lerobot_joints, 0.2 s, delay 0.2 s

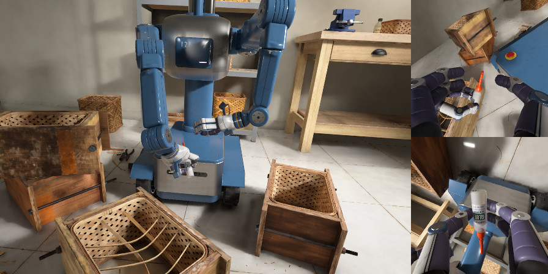R joints 84 -18 43 28 -79 82, 441 25 304, -67 30 -68, 2 -91 -42, 18, tips 0 -17 144, 12 18 146, -12 18 147. L joints 109 9 112 73 -63 -124, 372 49 418, -16 -91 -39, -82 34 -47, 50, tips 0 35 132, 12 -32 132, -12 -32 132. Torso joints 297. Camera 1224 129 700, -94 -5 -33, -8 100 5
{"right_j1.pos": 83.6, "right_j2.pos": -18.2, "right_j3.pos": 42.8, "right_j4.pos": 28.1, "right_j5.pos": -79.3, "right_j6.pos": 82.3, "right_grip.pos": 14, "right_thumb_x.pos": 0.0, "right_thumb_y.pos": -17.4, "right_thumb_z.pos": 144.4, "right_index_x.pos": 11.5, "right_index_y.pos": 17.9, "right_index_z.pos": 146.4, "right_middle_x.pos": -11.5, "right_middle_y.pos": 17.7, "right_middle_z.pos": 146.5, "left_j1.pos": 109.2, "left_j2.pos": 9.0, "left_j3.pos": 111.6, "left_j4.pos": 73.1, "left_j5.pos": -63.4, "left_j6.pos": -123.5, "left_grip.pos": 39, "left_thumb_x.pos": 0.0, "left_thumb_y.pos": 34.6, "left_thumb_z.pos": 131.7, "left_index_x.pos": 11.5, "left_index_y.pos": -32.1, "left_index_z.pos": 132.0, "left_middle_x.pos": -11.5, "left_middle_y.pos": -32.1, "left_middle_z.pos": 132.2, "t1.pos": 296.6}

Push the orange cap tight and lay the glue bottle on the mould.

{"right_j1.pos": 87.5, "right_j2.pos": -20.4, "right_j3.pos": 46.8, "right_j4.pos": 16.8, "right_j5.pos": -58.3, "right_j6.pos": 71.0, "right_grip.pos": 3, "right_thumb_x.pos": 0.0, "right_thumb_y.pos": 10.6, "right_thumb_z.pos": 129.4, "right_index_x.pos": 11.5, "right_index_y.pos": -7.1, "right_index_z.pos": 135.5, "right_middle_x.pos": -11.5, "right_middle_y.pos": -6.4, "right_middle_z.pos": 135.6, "left_j1.pos": 111.3, "left_j2.pos": 15.3, "left_j3.pos": 111.6, "left_j4.pos": 65.7, "left_j5.pos": -61.6, "left_j6.pos": -120.2, "left_grip.pos": 40, "left_thumb_x.pos": 0.0, "left_thumb_y.pos": 34.0, "left_thumb_z.pos": 130.6, "left_index_x.pos": 11.5, "left_index_y.pos": -32.9, "left_index_z.pos": 131.9, "left_middle_x.pos": -11.5, "left_middle_y.pos": -32.7, "left_middle_z.pos": 132.1, "t1.pos": 296.6}
